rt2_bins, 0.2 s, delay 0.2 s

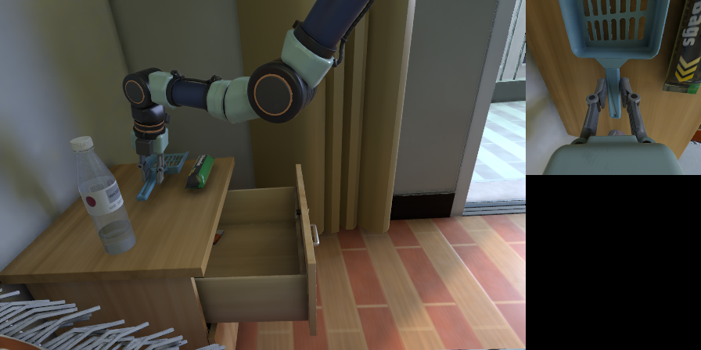R 346 -464 274, 15 -24 -96, -84 49 -25, 23. Base. Camera 398 298 616, -38 -80 -46, -88 47 -9

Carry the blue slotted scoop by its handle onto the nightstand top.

0 128 128 123 128 128 128 255 128 128 128
